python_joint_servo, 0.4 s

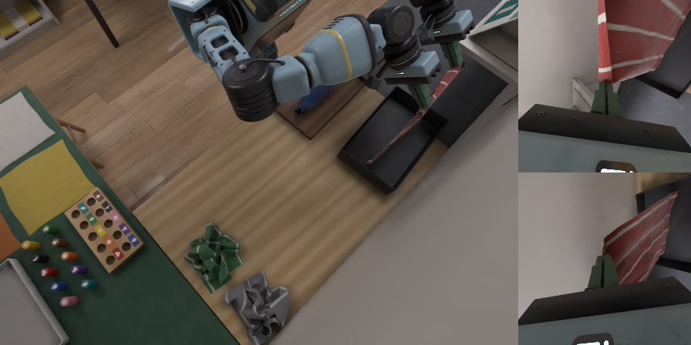R joints 139 25 -92 100 -112 75 -10, 599 -51 387, 74 13 -66, -67 5 -74, 2. L joints 128 32 -82 109 57 -96 -17, 583 134 357, 74 12 -66, -67 5 -74, 2. Torso joints 426. Base. Camera 607 -602 1004, -23 23 -94, 70 71 0
right.servo_j([2.424, 0.442, -1.601, 1.753, -1.950, 1.312, -0.180])
right.gripper.move(0.002)
left.servo_j([2.227, 0.551, -1.428, 1.907, 0.992, -1.676, -0.300])
left.gripper.move(0.002)
torso.move(0.426)
base.move(0.000, 0.000, 0.000)

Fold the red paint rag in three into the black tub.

right.servo_j([2.450, 0.470, -1.610, 1.863, -1.959, 1.335, -0.100])
right.gripper.move(0.004)
left.servo_j([2.229, 0.565, -1.419, 2.002, 0.999, -1.729, -0.241])
left.gripper.move(0.000)
torso.move(0.425)
